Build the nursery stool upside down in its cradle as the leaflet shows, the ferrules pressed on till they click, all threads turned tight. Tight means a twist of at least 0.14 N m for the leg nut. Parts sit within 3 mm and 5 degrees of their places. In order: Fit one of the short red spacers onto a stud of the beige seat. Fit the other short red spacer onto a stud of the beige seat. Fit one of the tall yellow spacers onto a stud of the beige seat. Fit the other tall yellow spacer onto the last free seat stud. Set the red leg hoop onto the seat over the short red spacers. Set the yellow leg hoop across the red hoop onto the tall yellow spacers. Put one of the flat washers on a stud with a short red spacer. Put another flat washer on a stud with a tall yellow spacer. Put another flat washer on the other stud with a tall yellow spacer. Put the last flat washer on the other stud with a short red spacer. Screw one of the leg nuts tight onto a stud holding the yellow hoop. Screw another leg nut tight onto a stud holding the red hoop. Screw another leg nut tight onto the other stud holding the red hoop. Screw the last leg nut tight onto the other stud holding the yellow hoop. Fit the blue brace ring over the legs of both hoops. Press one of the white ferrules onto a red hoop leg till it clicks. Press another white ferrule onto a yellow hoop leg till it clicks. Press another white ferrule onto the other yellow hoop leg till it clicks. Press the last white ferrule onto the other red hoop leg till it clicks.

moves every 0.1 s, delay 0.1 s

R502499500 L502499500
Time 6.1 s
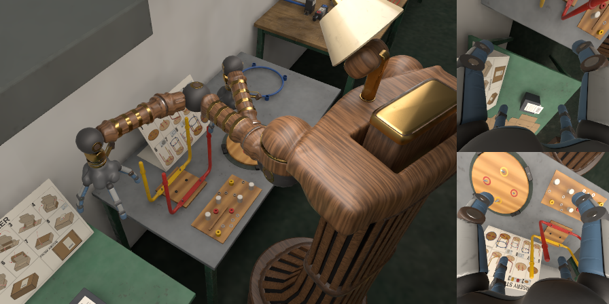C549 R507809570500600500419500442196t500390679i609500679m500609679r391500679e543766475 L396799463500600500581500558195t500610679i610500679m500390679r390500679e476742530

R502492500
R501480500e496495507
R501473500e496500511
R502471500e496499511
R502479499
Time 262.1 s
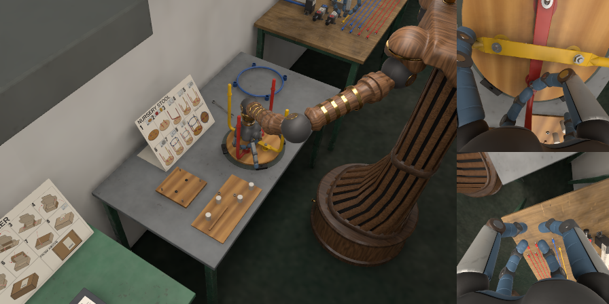C549 R666796771500600500513500599040t500470679i530500679m500530679r471500678e769739761 L527881592500600501595500532006t500513663i634501666m500487663r368500666e565760508

Lt500497498m500504498r498500499
Lt500499499i499500500m500501499r501500500
Lt500501500i499501501m500499500r502500501
Lt500502500m500498500
L501500499t500502500m500497500
Lt500503500m500497500
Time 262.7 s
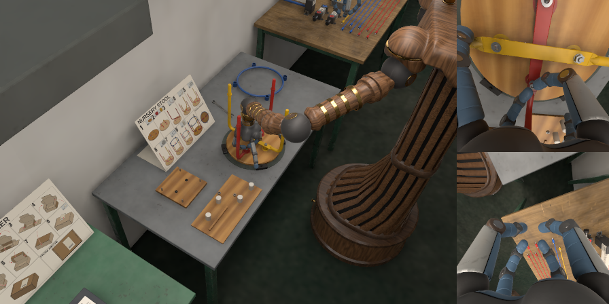C549 R665796771500600500513500599040t500470679i530500679m500530679r471500678e769739762 L527881592500600500595500532008t500514663i636501664m500486663r367500666e564760508

Lt500505500i500499500m500494500r498500499
Lt500505500i505499498r495500498
Lt500504500i508499495r491500495
Li507500495r494500497
L500498500r494500496
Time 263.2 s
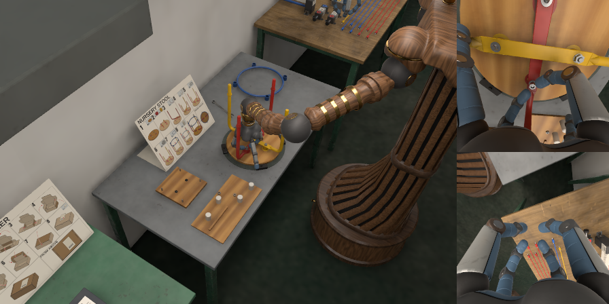C549 R665796771500600500513500599040t500470679i530500679m500530679r471500678e769739762 L527881592500600500595500532021t500520663i641500661m500480663r361500663e564760508

L500492500i503500498r496500497e497494503
L501485499r497500497e497490501
L501482499e498489499
L500483499r499500499
L500490499r496500496
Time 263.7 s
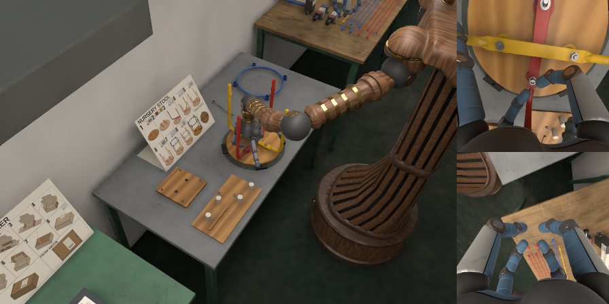C549 R665796771500600500513500599040t500470679i530500679m500530679r471500678e769739761 L527876592500600500595500532022t500521663i646500658m500479663r357500660e564756507

hold
L501499500
hold
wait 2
Lt500490507i503500497m500509500r493500494
Li487500510r506500505
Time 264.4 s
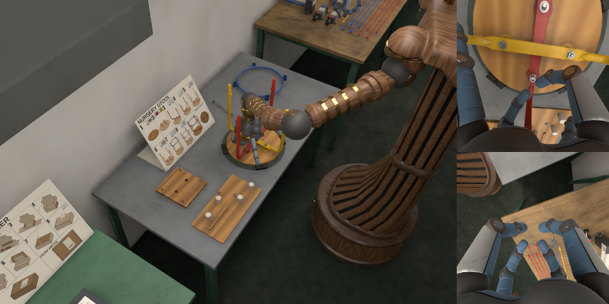C549 R665796771500600500513500599040t500470679i530500679m500530679r471500678e769739761 L527873592500600500595500532022t500521663i646500658m500479663r357500660e564754507

Lt500490506i482500514m500509500r513500510
Lt500491502i482500513m500509500r518500514
Li481500512m500509500r519500512
Lt500497501i480500511m500509499r520500511
Li480500510m500509499r520500510
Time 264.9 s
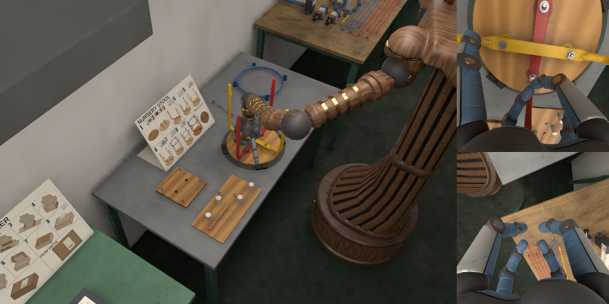C549 R665796771500600500513500599040t500470679i530500679m500530679r471500678e769739761 L527873592500600500595500532000t500507672i626500672m500492665r372500672e564754507

Lt500498500i479500508m500508499r521500509
Li479500507m500506500r521500507
Li478500506m500503502r522500506
Li478500504m500501503r522500505
Lt500498499i478500503m500499503r522500503
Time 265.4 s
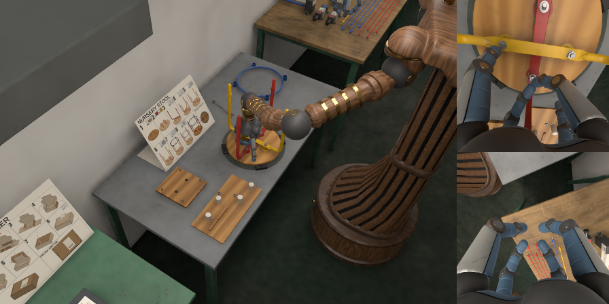C549 R665796771500600500513500599040t500470679i530500679m500530679r471500678e769739761 L527873592500600500595500532000t500510676i593500686m500496669r405500685e564754507

Lt500500501i478500502m500498504r522500502
Lt500502503i478500500m500497504r522500501
Li478500499m500496504r522500499
Li478500498m500495504r522500498
Lt500498499i481500498m500496504r520500498
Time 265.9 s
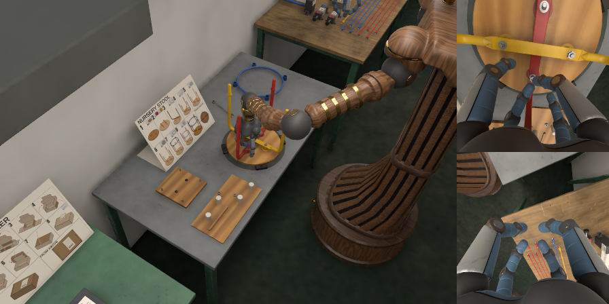C549 R665796771500600500513500599040t500470679i530500679m500530679r471500678e769739761 L527873592500600500595500532001t500512679i559500688m500492675r439500689e564754507

Lt500497498i483500497r516500498
Li484500497r516500498
L500501499t500500499i485500497r516500497
L500502499t500503502i486500497r515500496
L501503499t500503502i486500496r516500496
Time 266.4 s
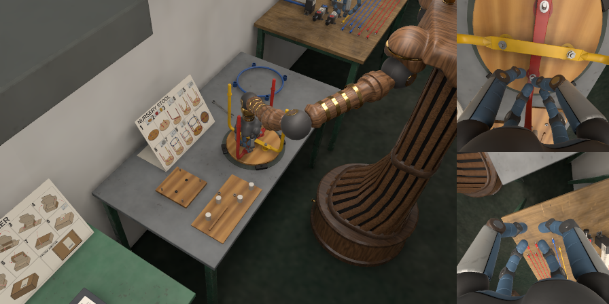C549 R665796771500600500513500599040t500470679i530500679m500530679r471500678e769739761 L527873592500600500595500532002t500509677i531500685m500488679r467500685e564755507

L501503499i485500495r515500495
L501503499r512500496
L501503500
L500503500
L500503499
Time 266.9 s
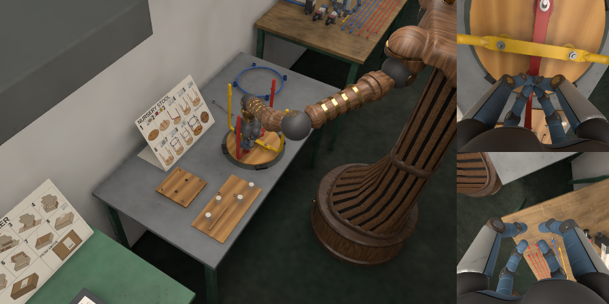C549 R665796771500600500513500599040t500470679i530500679m500530679r471500678e769739761 L527875592500600500595500532005t500512679i514500679m500488679r486500680e564756507

L501505499
L501507499500503500500
L501505499500520500500e496497507
L501503499500538500500i497500499r502501499e494491508
L501503499500546500500i496500499m500501499r504501498
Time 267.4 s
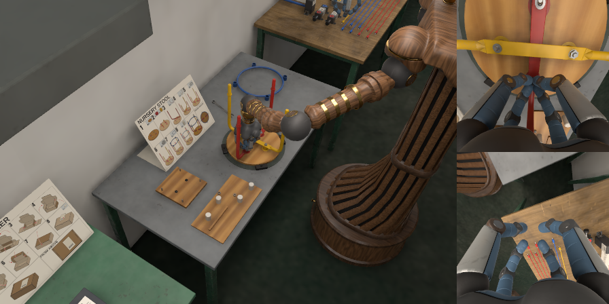C549 R666795771500600500513500599040t500470679i530500679m500530679r471500678e769739761 L527877592500600500598500519005t500512679i514500679m500487679r487500679e563756508

L501503499500547500500i494501498r505501498e495491507
L501503499500547500500t500499499i494501497r506500497e492485512
L501503499500547500500i493501496m501502499r506500497e492486513
L500503499500548500500i493502496r507499496
L500503498500548500500e495495510
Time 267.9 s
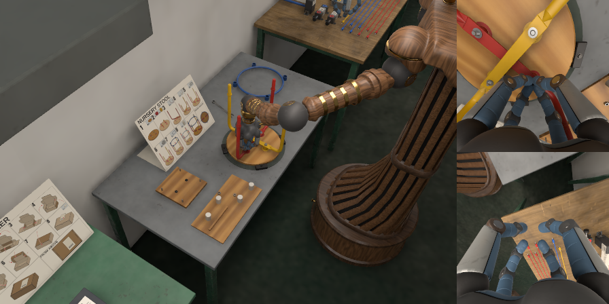C549 R665796771500600500513500599040t500470679i530500679m500530679r471500678e769739762 L527877592500600500577501436006t500512679i512500679m499487679r487501679e560748512

L501503498500547500500
L501503499500547500500e496494508
L501503499500547500500
L501503499500547500500
L501503499500547500500e497496507
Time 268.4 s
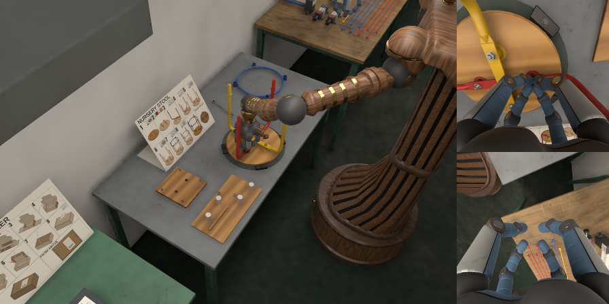C549 R666796771500600500513500599040t500470679i530500679m500530679r471500678e769739762 L527877592500600501497501400006t500513679i512500679m500487679r488500678e559744514

L500503499500547500500
L501503499499547500500e497499508
L501503499500545500500e497499508
L501500499500529500500
L501497499500509500500e502507496
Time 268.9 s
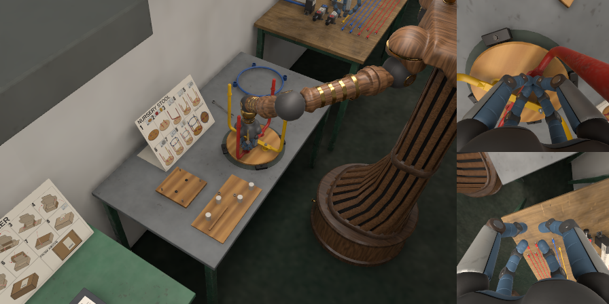C549 R665796771500600500513500599040t500470679i530500679m500530679r471500678e769739762 L527877592500600500421500439006t500513679i512501679m500487679r488500678e557741517

L501497499500484500500i501499500m500501500r499500501e510528481
L501498499500464500500t500499500m499500500e519552472
L501499498500455500500e519550478
L500500498500452500500t500499500
L500500500500452501500i499500500
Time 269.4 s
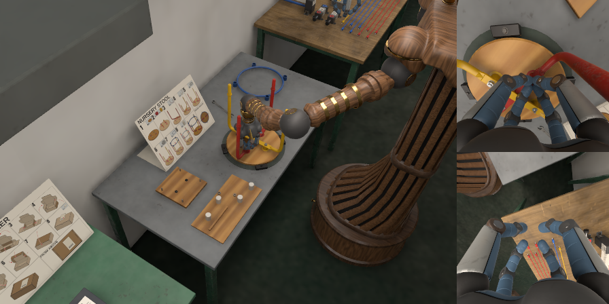C549 R665795771500600500513500599040t500470679i530500679m500530679r471500678e769739761 L527876592501600500448500415007t500513679i513500679m500487679r487500679e564757507

L500500501500453501500
L501499500500454500500e505514498
L501499499500453500500
L500499499500451500500e506516499
L501500499500451500500
